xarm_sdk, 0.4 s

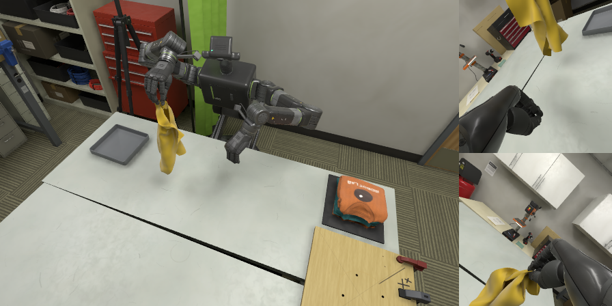R 661 -41 462, 47 3 -88, 88 8 47, 0, tips 13 38 125, 22 47 124, 2 48 126, -13 47 121, -28 49 109. L 583 211 191, -4 0 -100, -85 53 3, 0, tips 14 -44 123, 22 -52 126, 4 -50 125, -13 -51 121, -27 -53 110. Base. Camera 1309 436 1026, -65 -22 -73, -34 94 2
right.set_servo_cartesian([661.2, -41.0, 462.1, 152.0, 0.3, 94.9])
right.set_gripper_position(0)
right.move_thumb(12.6, 37.9, 124.9)
right.move_index(21.7, 46.5, 124.4)
right.move_middle(1.9, 48.2, 125.7)
right.move_ring(-13.0, 47.2, 121.2)
right.move_little(-28.0, 48.6, 109.2)
left.set_servo_cartesian([582.7, 211.3, 191.3, 178.1, -1.1, -122.1])
left.set_gripper_position(0)
left.move_thumb(14.2, -43.6, 122.9)
left.move_index(22.2, -51.6, 126.1)
left.move_middle(3.5, -49.6, 125.4)
left.move_ring(-12.5, -51.3, 121.1)
left.move_little(-27.3, -52.8, 109.6)
base.move(0.0, 0.0, 0.0)

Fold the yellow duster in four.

right.set_servo_cartesian([661.4, -41.1, 462.0, 151.9, 0.3, 94.9])
right.move_thumb(19.3, 71.8, 108.6)
right.move_index(18.4, 30.1, 116.3)
right.move_middle(4.9, 38.7, 120.8)
right.move_ring(-12.9, 47.0, 121.1)
right.move_little(-27.9, 49.4, 109.2)
left.set_servo_cartesian([582.8, 211.2, 191.2, 178.1, -1.1, -122.1])
left.set_gripper_position(2)
left.move_thumb(14.2, -46.7, 122.4)
left.move_index(21.4, -49.4, 125.4)
left.move_middle(3.7, -49.0, 125.1)
left.move_little(-27.2, -52.8, 109.6)
